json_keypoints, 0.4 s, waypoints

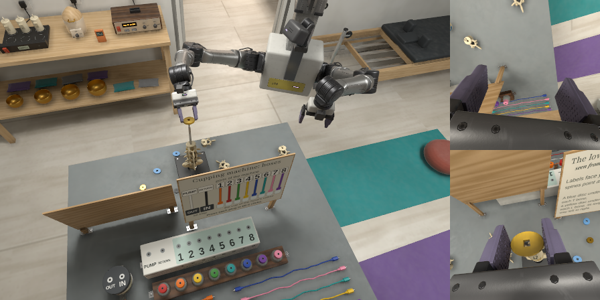R 675 -412 408, 77 37 -52, 44 -90 0, 44. L 560 80 393, 0 0 -100, 0 100 0, 94. Base. Camera 1340 -191 1258, -54 -5 -84, -18 98 5
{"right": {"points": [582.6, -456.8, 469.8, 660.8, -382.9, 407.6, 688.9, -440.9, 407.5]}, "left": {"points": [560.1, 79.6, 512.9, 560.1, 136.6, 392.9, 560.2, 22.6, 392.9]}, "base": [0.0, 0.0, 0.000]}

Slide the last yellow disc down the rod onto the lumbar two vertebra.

{"right": {"points": [583.0, -458.6, 376.6, 662.8, -388.0, 315.2, 687.2, -436.2, 315.3]}, "left": {"points": [560.1, 79.8, 513.0, 560.1, 136.7, 393.0, 560.2, 22.7, 393.1]}, "base": [0.2, 0.1, 0.000]}
